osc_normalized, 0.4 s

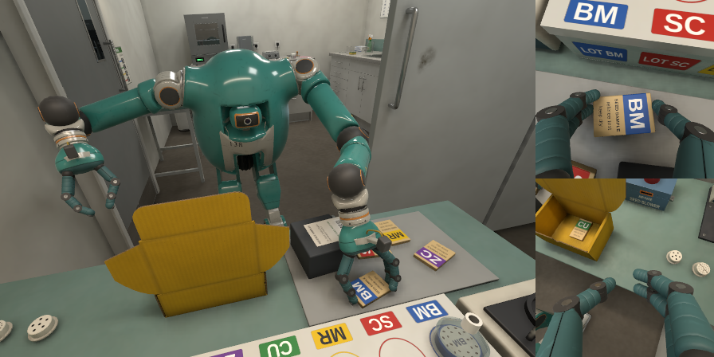R 464 -392 177, 52 23 -82, 42 -91 1, 23, tips 0 -21 145, 12 19 147, -12 19 147. L 714 168 27, 47 11 -88, 13 -99 -5, 76, tips 0 46 145, 12 -42 147, -12 -51 146. Base. Camera 1003 -90 504, -85 15 -51, 21 98 -5

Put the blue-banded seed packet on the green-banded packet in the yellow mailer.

[0.000, 0.000, 0.000, 0.000, 0.000, 0.000, 0.62, 0.000, 0.000, 0.000, 0.000, 0.000, 0.000, 0.000, 0.000, 0.000, 0.000, -0.001, 0.052, -0.005, 0.003, 0.000, 0.03, 0.000, 0.014, 0.001, 0.000, -0.008, 0.000, 0.000, -0.010, 0.003, 0.000, 0.000, 0.000]
